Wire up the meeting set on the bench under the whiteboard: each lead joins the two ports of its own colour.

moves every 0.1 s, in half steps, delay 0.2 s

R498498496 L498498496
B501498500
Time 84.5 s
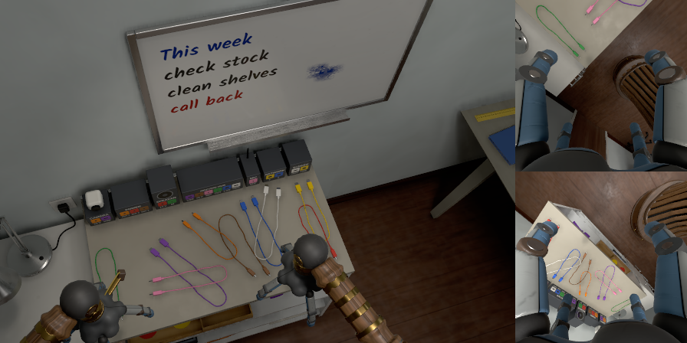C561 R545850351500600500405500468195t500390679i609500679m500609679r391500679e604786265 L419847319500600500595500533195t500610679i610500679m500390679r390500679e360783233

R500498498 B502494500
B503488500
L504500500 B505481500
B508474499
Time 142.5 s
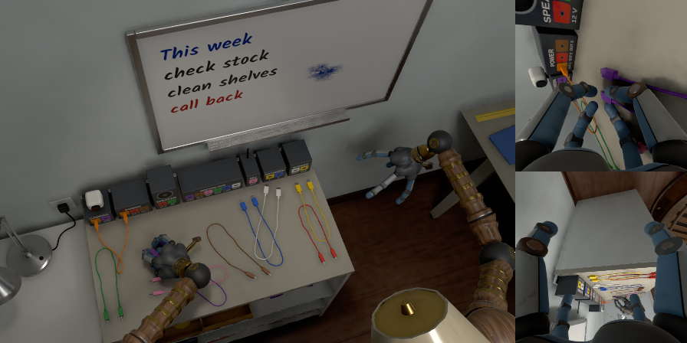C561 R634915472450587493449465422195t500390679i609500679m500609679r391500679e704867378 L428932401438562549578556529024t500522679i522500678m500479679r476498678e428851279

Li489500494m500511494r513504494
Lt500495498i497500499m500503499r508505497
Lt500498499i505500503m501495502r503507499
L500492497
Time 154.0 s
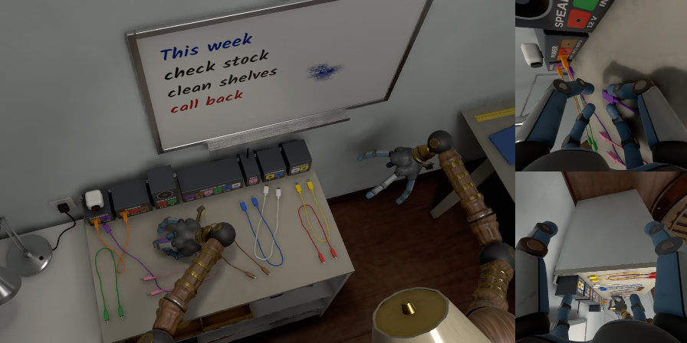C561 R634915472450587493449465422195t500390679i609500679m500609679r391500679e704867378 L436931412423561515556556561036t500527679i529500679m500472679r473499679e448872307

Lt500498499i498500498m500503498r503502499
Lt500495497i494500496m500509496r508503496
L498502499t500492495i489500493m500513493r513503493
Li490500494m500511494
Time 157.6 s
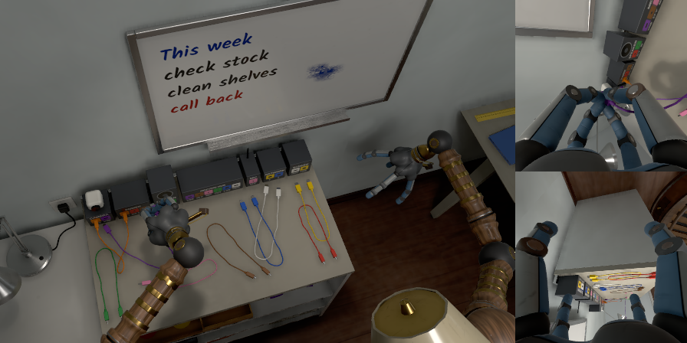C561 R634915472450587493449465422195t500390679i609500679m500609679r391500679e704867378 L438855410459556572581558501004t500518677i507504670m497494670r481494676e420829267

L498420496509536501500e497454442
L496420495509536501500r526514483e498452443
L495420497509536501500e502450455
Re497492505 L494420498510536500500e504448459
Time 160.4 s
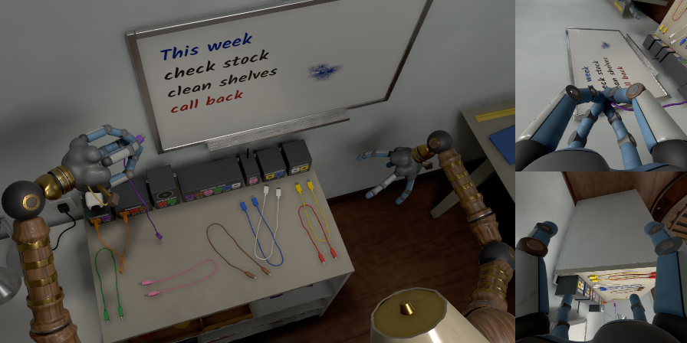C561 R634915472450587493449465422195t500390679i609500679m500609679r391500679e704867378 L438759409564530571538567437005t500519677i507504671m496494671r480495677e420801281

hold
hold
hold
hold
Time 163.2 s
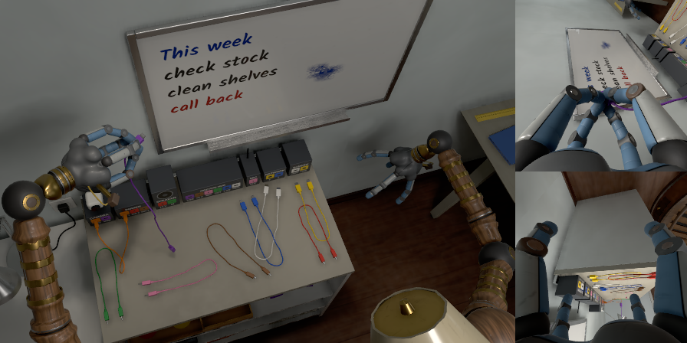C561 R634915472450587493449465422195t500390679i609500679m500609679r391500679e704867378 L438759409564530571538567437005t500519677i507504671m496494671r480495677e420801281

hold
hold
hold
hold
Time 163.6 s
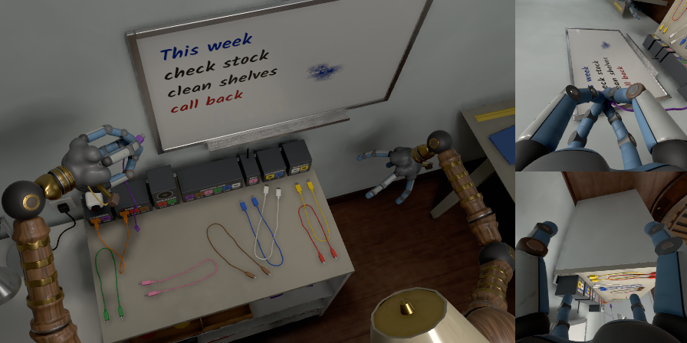C561 R634915472450587493449465422195t500390679i609500679m500609679r391500679e704867378 L438759409564530571538567437005t500519677i507504671m496494671r480495677e420801281

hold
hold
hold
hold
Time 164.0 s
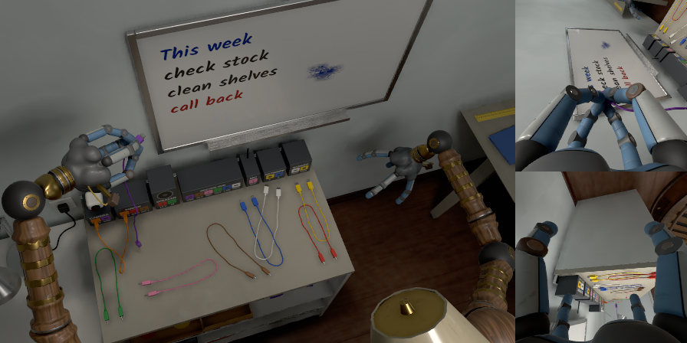C561 R634915472450587493449465422195t500390679i609500679m500609679r391500679e704867378 L438759409564530571538567437005t500519677i507504671m496494671r480495677e420801281

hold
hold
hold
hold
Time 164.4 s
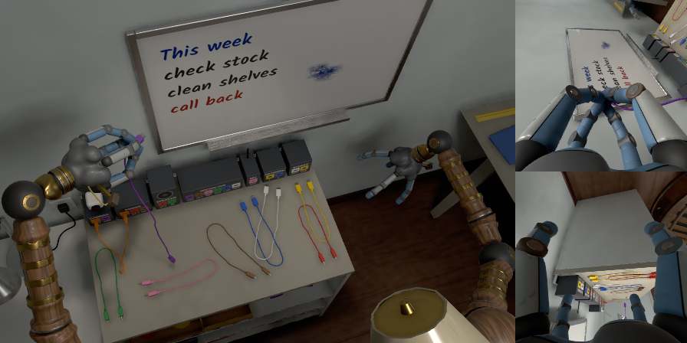C561 R634915472450587493449465422195t500390679i609500679m500609679r391500679e704867378 L438759409564530571538567437005t500519677i507504671m496494671r480495677e420801281

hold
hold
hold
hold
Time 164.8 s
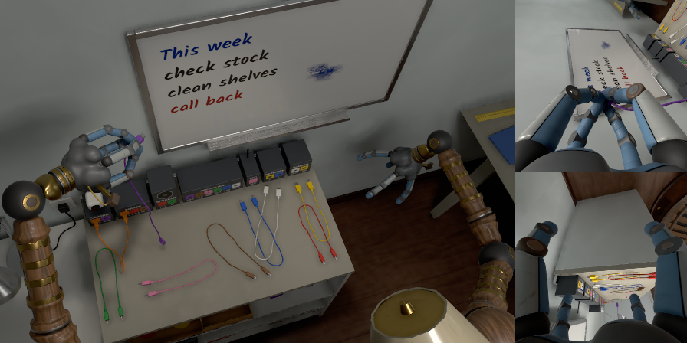C561 R634915472450587493449465422195t500390679i609500679m500609679r391500679e704867378 L438759409564530571538567437005t500519677i507504671m496494671r480495677e420801281

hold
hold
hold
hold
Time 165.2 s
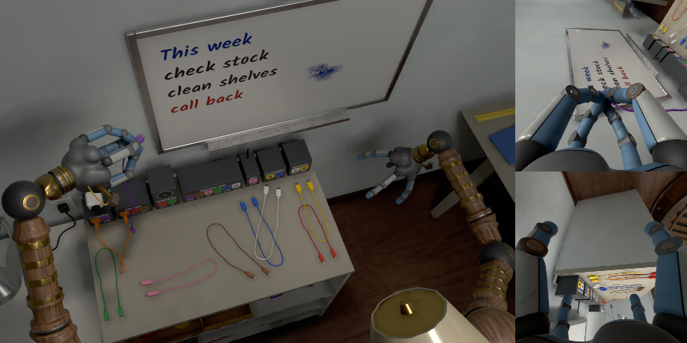C561 R634915472450587493449465422195t500390679i609500679m500609679r391500679e704867378 L438759409564530571538567437005t500519677i507504671m496494671r480495677e420801281

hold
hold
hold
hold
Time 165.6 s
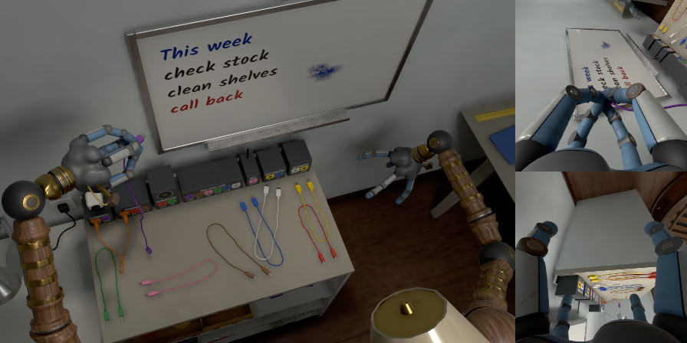C561 R634915472450587493449465422195t500390679i609500679m500609679r391500679e704867378 L438759409564530571538567437005t500519677i507504671m496494671r480495677e420801281

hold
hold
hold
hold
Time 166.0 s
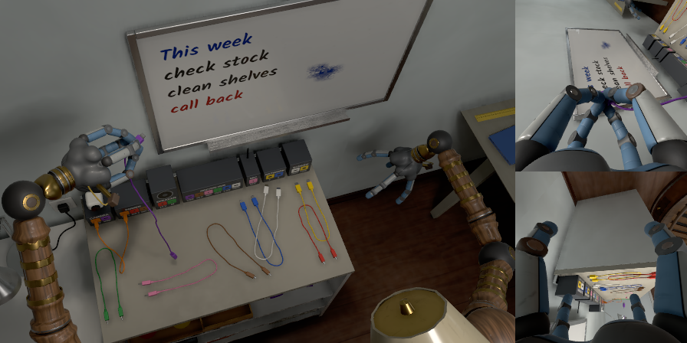C561 R634915472450587493449465422195t500390679i609500679m500609679r391500679e704867378 L438759409564530571538567437005t500519677i507504671m496494671r480495677e420801281

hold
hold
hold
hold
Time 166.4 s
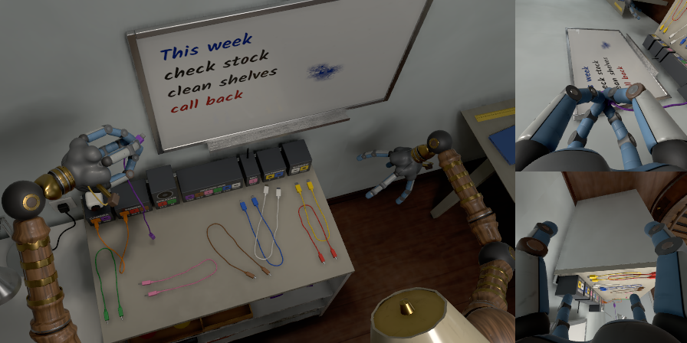C561 R634915472450587493449465422195t500390679i609500679m500609679r391500679e704867378 L438759409564530571538567437005t500519677i507504671m496494671r480495677e420801281

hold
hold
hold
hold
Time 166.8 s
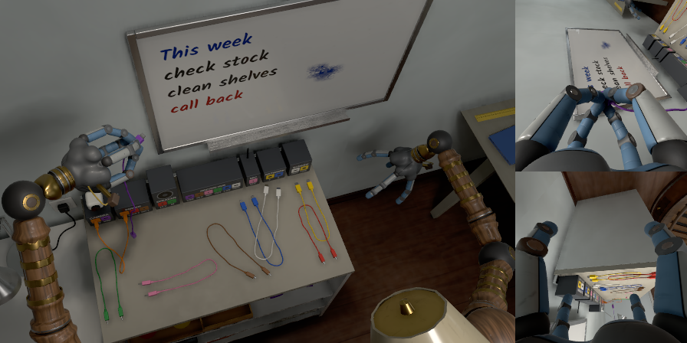C561 R634915472450587493449465422195t500390679i609500679m500609679r391500679e704867378 L438759409564530571538567437005t500519677i507504671m496494671r480495677e420801281

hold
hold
L492506494500516500500
L482514490500532500500
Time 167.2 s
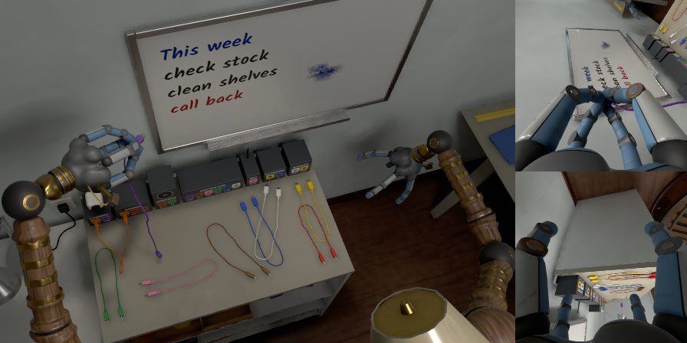C561 R634915472450587493449465422195t500390679i609500679m500609679r391500679e704867378 L438759409564530571538567437005t500519677i507504671m496494671r480495677e420801281

L480518491500538500500t500483489i492496495m504507495r521515487
L482518490500538500500t500481488i489496493m504510493r524515485
L488516489499538502500t500479487i487496491m503513491r526515483
L495518489499536502500t500482489
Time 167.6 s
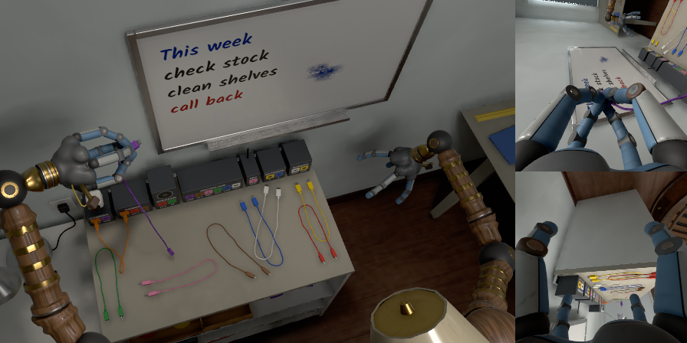C561 R634915472450587493449465422195t500390679i609500679m500609679r391500679e704867378 L434763407580530552521567429005t500518677i507504671m497494670r480495677e423800296

L506522492500532500500
L515528493500528500500m504512491e529482557
L533538494499516502500
L554544496
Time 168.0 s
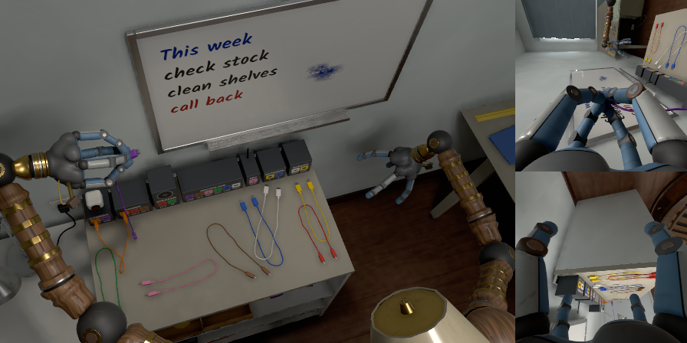C561 R634915472450587493449465422195t500390679i609500679m500609679r391500679e704867378 L435769405591530530503567426004t500519677i506504670m496495670r480495677e429795310

L568550497t500484490i490496493m504509494r523516485
Re494500505 L577554498t500482489i488496492m504511492r526516483e487574474
L585558501i488496491e491572474
L587560502e497572481
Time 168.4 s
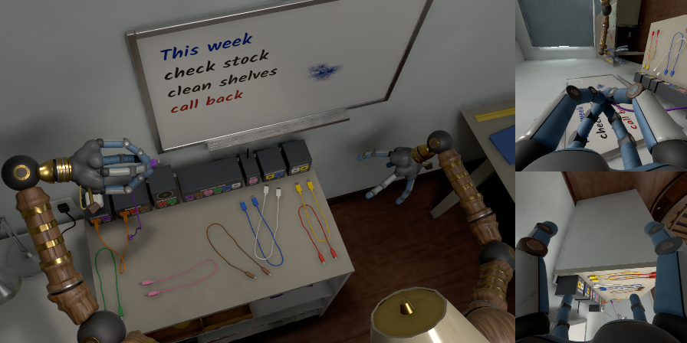C561 R634915472450587494449465422195t500390679i609500679m500609679r391500679e704867378 L448780405591531529501567426004t500519677i507505670m496495670r480495677e425810303

L585562501e501570488
L582566501500498500500e503568485
L575574501502494501500e503568478
L565580501500488503500e505570472
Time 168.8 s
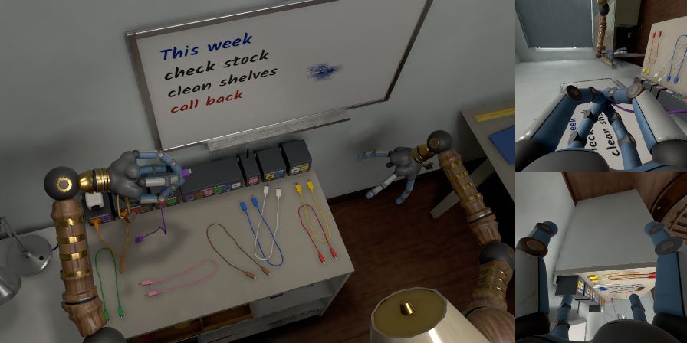C561 R634915472450587493449465422195t500390679i609500679m500609679r391500679e704867378 L467794406590531530502567426004t500519677i506505670m496495670r480495677e425826297

L555588502498482503500e506570460
L544594504498476503500e507570451
L532598503498470506500e507566444
L524598504497468508500e508558440
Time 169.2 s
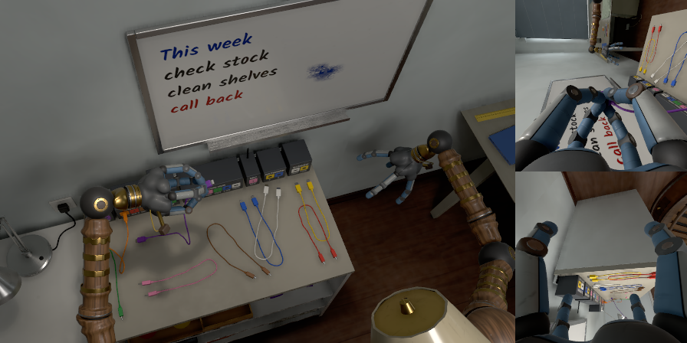C561 R634915472450587493449465422195t500390679i609500679m500609679r391500679e704867378 L480816408583534543512566426004t500519677i506505670m496495670r480495677e426841287

L515596506495466507500e510550441
L508594506495464507500e511544442
L504590505495462507500e511536446
L500586507493462507500e509528452
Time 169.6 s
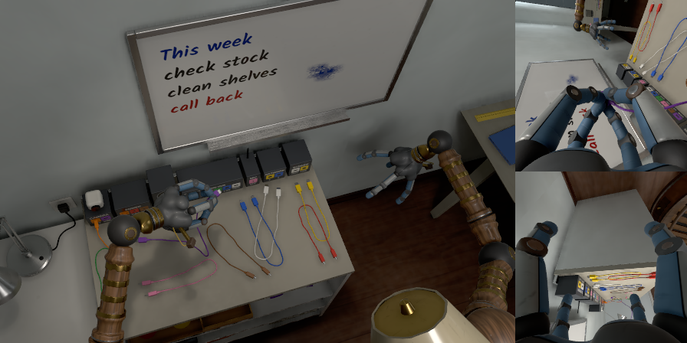C561 R634915472450587493449465422195t500390679i609500679m500609679r391500679e704867378 L482838410568539562528565429004t500519677i506505670m496495670r480495677e428853273

L497584508493464507500e510524461
L496584509494464505500e510520468
L492582511494464505500
L489580512494464505500
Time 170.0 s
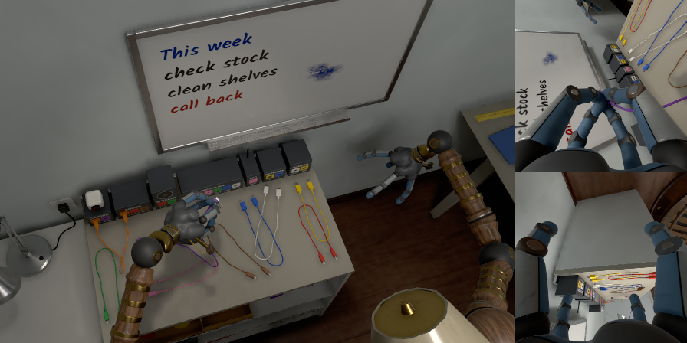C561 R634915472450587493449465422195t500390679i609500679m500609679r391500679e704867378 L481858413547545576544563436004t500519677i506505670m496495670r480495677e430860263

L486580512492462504500
L485580514492462504500
L484580516492462504500
L483582517492462501500
